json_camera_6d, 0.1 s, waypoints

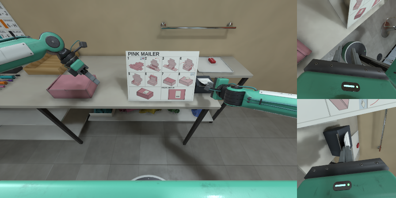R 375 -91 667, 1 -38 93, 1 -93 -38, 0. L -268 -90 554, 50 58 64, 61 29 -74, 30. Base. Head 0 47. Camera 535, 0 -68 -73
{"right": {"position": [0.375, -0.091, 0.667], "rotation": [-1.000, -0.013, 0.003, 0.011, -0.925, -0.380], "gripper": 0.000}, "left": {"position": [-0.268, -0.090, 0.554], "rotation": [0.612, -0.762, 0.211, 0.610, 0.286, -0.739], "gripper": 0.030}, "base": [0.000, 0.000, 0.000], "head": [0.000, 0.819]}

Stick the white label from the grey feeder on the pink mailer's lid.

{"right": {"position": [0.375, -0.122, 0.607], "rotation": [-1.000, -0.014, 0.003, 0.012, -0.924, -0.381], "gripper": 0.000}, "left": {"position": [-0.267, -0.091, 0.554], "rotation": [0.615, -0.760, 0.210, 0.609, 0.289, -0.738], "gripper": 0.030}, "base": [0.000, -0.001, 0.000], "head": [0.003, 0.819]}
